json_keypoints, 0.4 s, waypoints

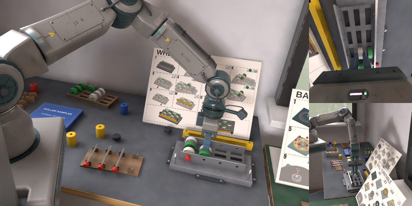R 181 -571 65, 0 -1 -100, -90 43 0, 13. Base. Camera -526 -219 648, 85 -20 -50, -19 -98 7
{"arm": {"points": [180.5, -570.5, 184.9, 195.8, -578.4, 65.0, 165.9, -564.2, 64.8]}, "base": [0.0, 0.0, 0.000]}

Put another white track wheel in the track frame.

{"arm": {"points": [180.3, -570.3, 185.1, 202.3, -581.5, 65.3, 158.8, -561.0, 65.0]}}
